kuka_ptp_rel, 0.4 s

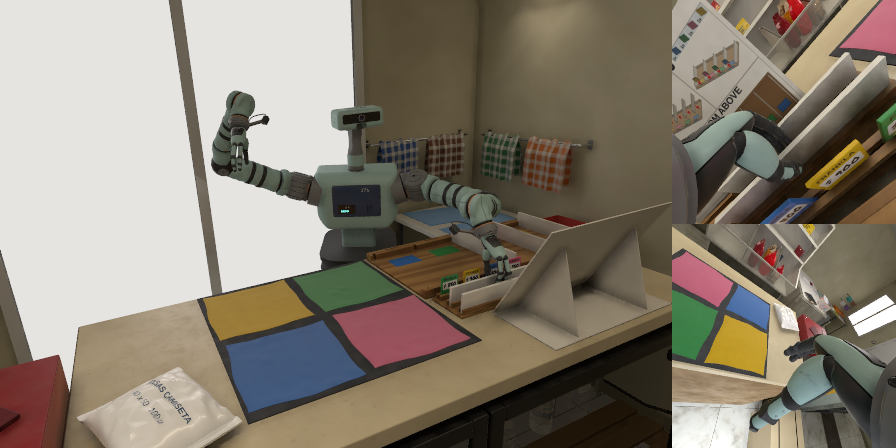R joints 107 85 -44 92 -138 135 163, 441 -332 348, 0 0 -100, 100 0 0, 81, tips 13 -10 103, 18 89 104, 3 90 105. L joints 68 63 -41 77 81 -99 84, 631 396 46, 0 0 -100, -86 -50 0, 23, tips 12 -21 105, 18 -57 105, 3 -57 105. Torso joints 264. Base. Camera 1800 81 589, -95 -9 -31, -8 100 -5

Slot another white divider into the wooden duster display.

L: PTP_REL {A1 0.14, A2 -0.11, A3 -0.02, A4 -0.14, A5 0.00, A6 -0.07, A7 -0.01}
L: GRIP(14.6)
L: SET_thumb({thumb_x -0.1, thumb_y -7.5, thumb_z 0.1})
L: SET_index({index_x -1.0, index_y 4.5, index_z 0.0})
L: SET_middle({middle_x 1.0, middle_y 3.1, middle_z 1.0})
